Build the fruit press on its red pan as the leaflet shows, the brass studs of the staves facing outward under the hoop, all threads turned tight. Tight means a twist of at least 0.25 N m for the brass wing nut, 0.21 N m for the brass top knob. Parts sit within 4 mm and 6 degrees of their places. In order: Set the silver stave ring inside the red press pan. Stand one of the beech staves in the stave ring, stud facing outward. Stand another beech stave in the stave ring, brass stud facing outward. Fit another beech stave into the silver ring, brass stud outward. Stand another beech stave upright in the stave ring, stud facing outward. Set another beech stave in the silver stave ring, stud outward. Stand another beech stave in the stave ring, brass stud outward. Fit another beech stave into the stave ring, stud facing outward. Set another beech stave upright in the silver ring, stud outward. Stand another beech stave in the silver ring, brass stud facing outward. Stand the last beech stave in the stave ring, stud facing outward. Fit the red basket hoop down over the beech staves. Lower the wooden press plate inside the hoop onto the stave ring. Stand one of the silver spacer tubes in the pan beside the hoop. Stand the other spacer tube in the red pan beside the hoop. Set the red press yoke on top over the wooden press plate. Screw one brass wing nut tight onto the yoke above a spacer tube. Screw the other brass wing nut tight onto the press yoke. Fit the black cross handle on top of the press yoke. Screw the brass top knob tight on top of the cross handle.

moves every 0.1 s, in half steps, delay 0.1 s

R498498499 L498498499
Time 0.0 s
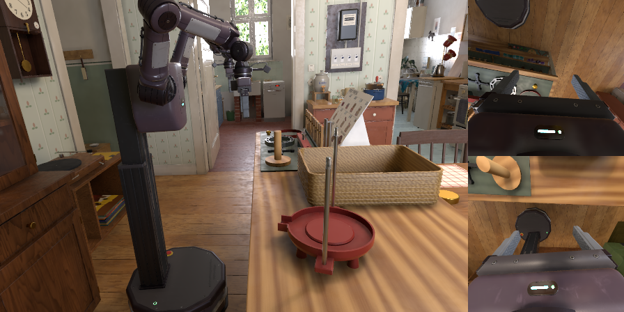C519 R508548514500600500503500400110e452466463 L495543687500600500497500600110e455452619

R498496499 L498496499
R498488499e504488501 L498488499e501490503
R496476499e504476501 L496476499e503476503
R496464499e504464501 L496464501e504466501
R496456501e503458503 L496456501e501460503
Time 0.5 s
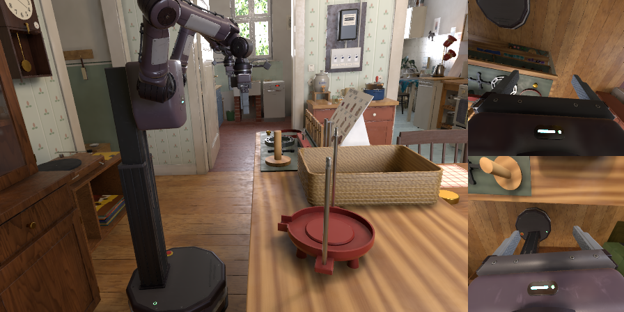C519 R508545514500600500503500400110e451463463 L495539687500600500497500600110e455449619

R497448501e501454504 L498448499e497458501
R498450499e501456504 L498450499e497458501
R498456499e503458503 L498456499e501460503
R498460499e503458503 L498460499e503460503
R498460499e503458503 L498460499e504460501
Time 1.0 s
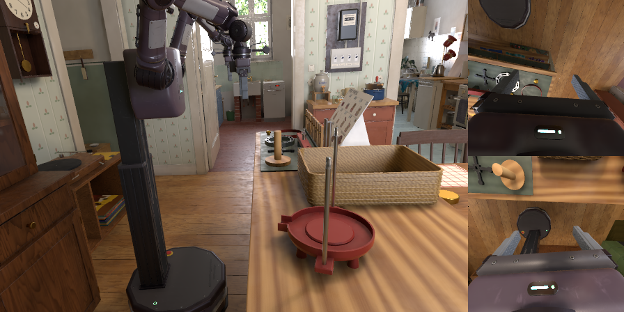C519 R508531514500600500503500400110e451451464 L495526687500600500497500600110e454438619

R498458499e504460501 L496458499e502460501
R496460499e504460501 L496460499e504462501
R496462499e504460501 L496460499e503462503
R498460499e503460503 L498458499e501460503
R498458499e505460504 L498458499e501460503
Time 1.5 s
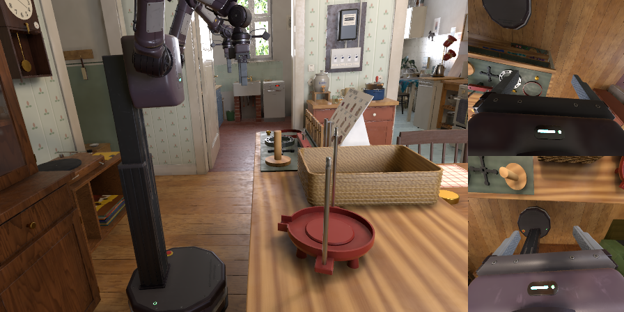C519 R508520514500600500503500400110e451440464 L495515687500600500497500600110e454426619

R498460499e504460501 L498460499e503462503
R497462501e506460502 L498464499e506462502
R496460501e504460501 L497460501e503460503
R496460499e504458501 L496458501e501460503
R496458499e503458503 L496458499e502460501
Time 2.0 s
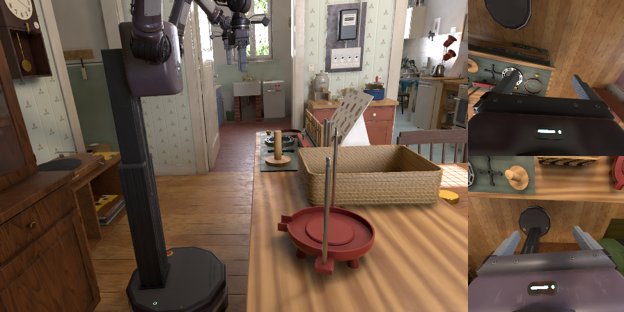C519 R508509514500600500503500400110e451429464 L495504687500600500497500600110e454415619

R498462499e506460502 L496464499e506462502
R498474499e508466501 L498474499e509466503
R498486499e508478501 L498484499e508480503
hold
hold
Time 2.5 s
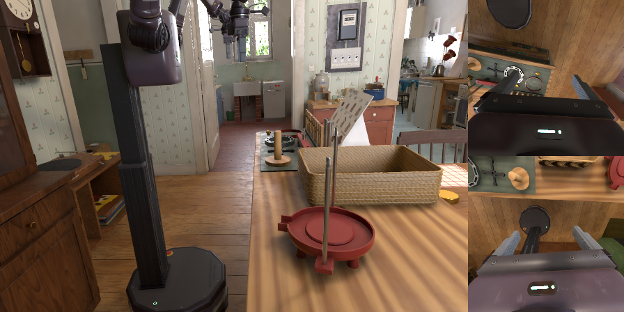C519 R508502514500600500503500400110e452419463 L495497687500600500497500600110e455406619

hold
hold
hold
R498508489 L481508500498498506460
R500520477 L462522499497498514460
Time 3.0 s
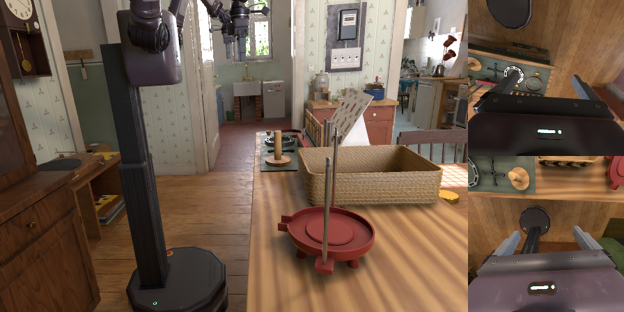C519 R508502514500600500503500400110e452420463 L495497687499600500497500600110e455406619

R501534460 L437538499495496526460
R503546444 L413548499492492535500
R502554435 L391548497489490543460
R502556435 L372542495488488547460
R502556435 L363530492489484549469
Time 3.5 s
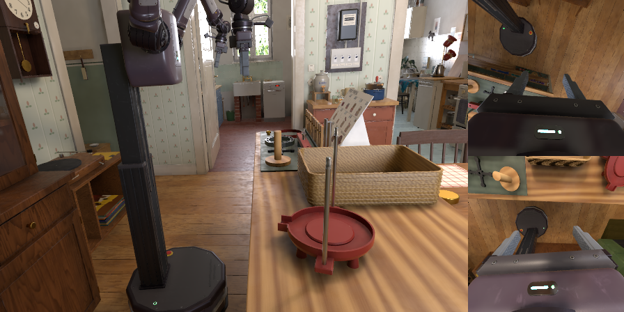C519 R510516498500600500503500400110e450428455 L468510687465593490487506599057e468413621

R502556435 L360514488489482549500
R501554437 L361496485489478549500
R501550443 L362480481490474547500
R501538456 L369462475492470546500
R499524472 L377446469495466545500
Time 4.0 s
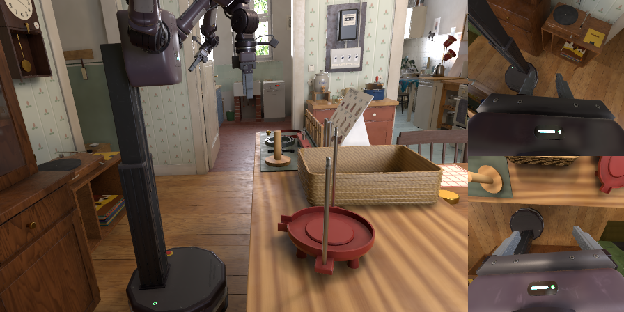C519 R510530483500600500503500400110e449435448 L434509683435570472465505594040e481424624

R498510487 L386430464497462544500
L394420458502458543500
L409410453507456541500
L424404445512454538500
L441398439519452536500
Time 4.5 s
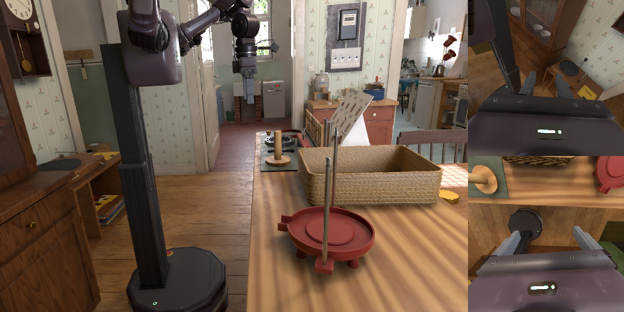C519 R511532480500600500503500400110e448437447 L406488672429544445433484573040e492441630

L456394431526450535500
L473396427535450534500
R498498499 L489400424542450532500
L503404418551450531500
L515410416559452531500
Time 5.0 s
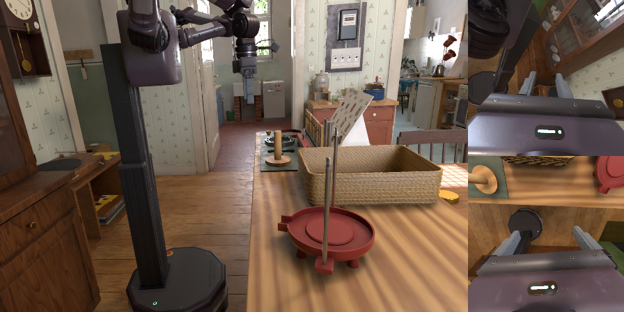C519 R511532480500600500503500400110e449437447 L399458649450549429420442516040e496461642

L528420415567456532500
L537428413572458536500
L544438412577460540500
L550446412579460545500
L555456409578460549500
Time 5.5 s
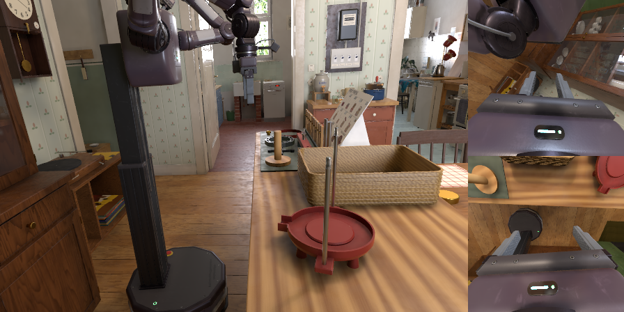C519 R511532480500600500503500400110e449437447 L409440628452575453446433448040e494467651

L562462409575462552500
L567472411570460554500
L574484412565456555500
L581496414559454555500
L580504424550454550500
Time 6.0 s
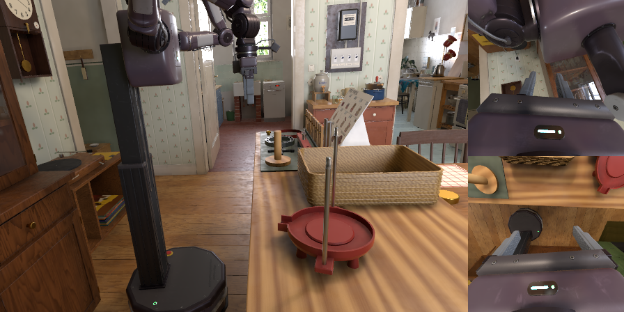C519 R511532480500600500503500400110e448437447 L428433602427566482501475403040e488468662

L548506455530470530500
L514502486
L496498499
hold
hold
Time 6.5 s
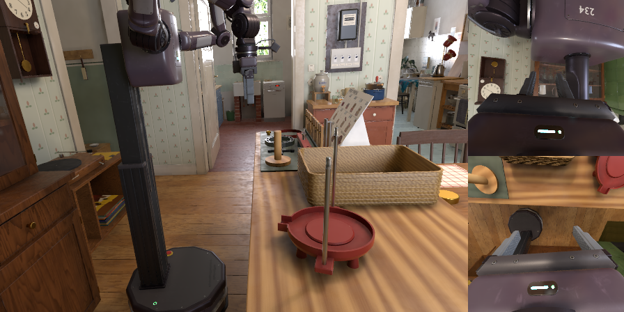C519 R511532480500600500503500400110e448437447 L437434593419555481520496402040e484468668

hold
L497498503
R497498503 L494496504
hold
hold
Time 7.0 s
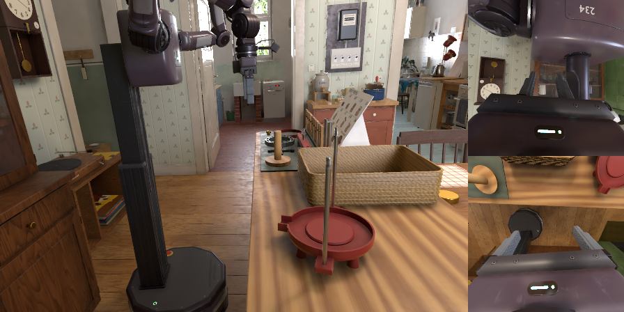C519 R511532480500600500503500400110e448437447 L437434594419555480521495402040e484468667

hold
L540514472521478518500
L584530443540456537500
L601544442541450540500
L602554451540450537500
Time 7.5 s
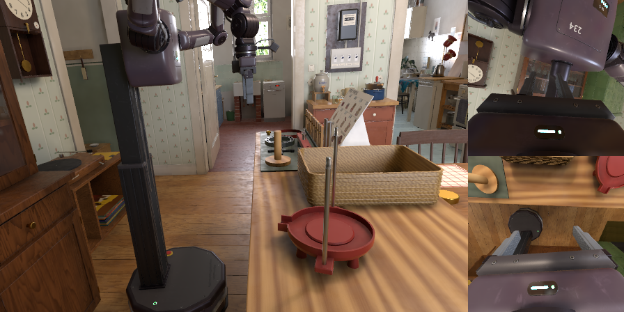C519 R510532480500600500503500400110e448437447 L449438585415545473539519410040e480465672

L599564461537448532500
R496496501 L596572468537448526500
L597580479539450522500e466444513
L595588489538450520500
L594594499537452515500
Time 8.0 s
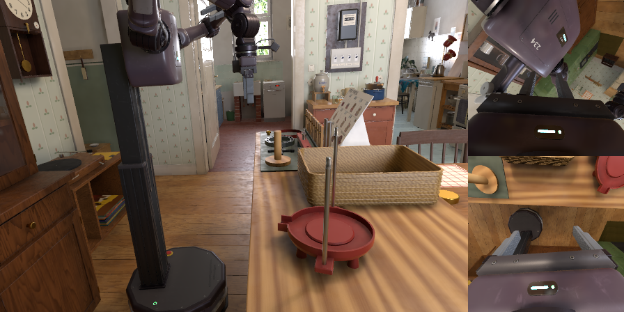C519 R511532480500600500503500400110e448437447 L477458576423536448562561450040e471455678

L590598509538454511500
L585602517540456508500
L580606526541458504500
L575608535542462500500
L572608542544464496500e508456465
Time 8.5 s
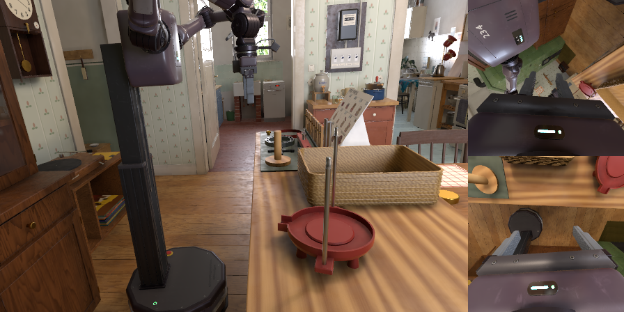C519 R511532480500600500503500400110e448437447 L502487580444552435566575504040e467444675

L569606550545466493500e515466463
L567604558548468490500e529488466
L566604566550472486500e539506467
L568602573553476483500e544518467
L573596577557480476500e546524465
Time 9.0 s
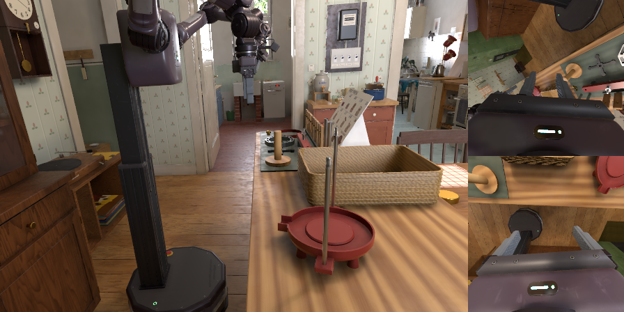C519 R511532480500600500503500400110e448437447 L522516595468582452563556554040e473438667

L576590578559486470500e544518458
L575584569557494465500e546518453
L572584555550498467500e546526453
L550600533533500478500e546552467
L524618515515500488500e540572482
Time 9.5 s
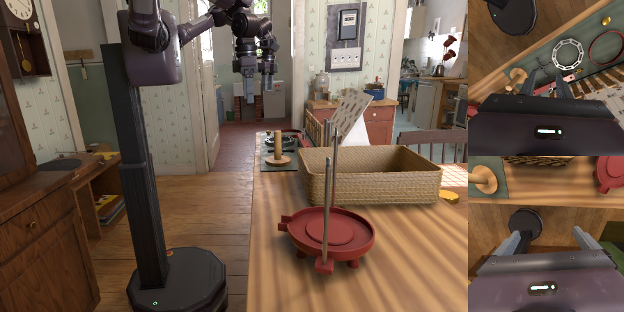C519 R511532480500600500503500400110e448437447 L543541614497600496565505576040e484444657

L509628505504500495500e535588491
L504630501
L502630501
L503626499e521592476
L501616498e517592476
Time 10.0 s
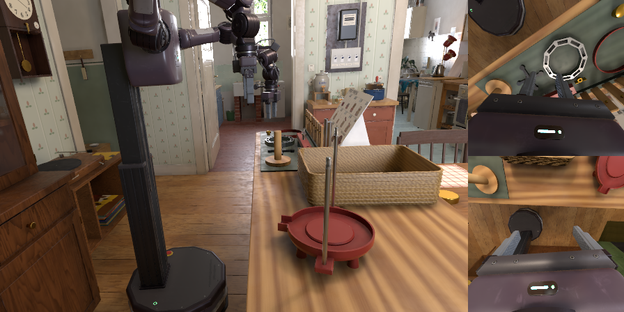C519 R511532481500600500503500400110e448437447 L546577615499600500565500576040e493466653

L501602498e511572470
L500574500
L498546499
L497520501
hold
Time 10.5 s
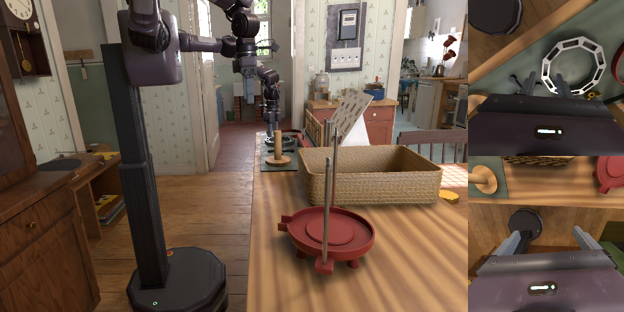C519 R511532480500600500503500400110e448437447 L547598615500600500565500576040e495483647

hold
hold
hold
hold
L497510501
L496522501
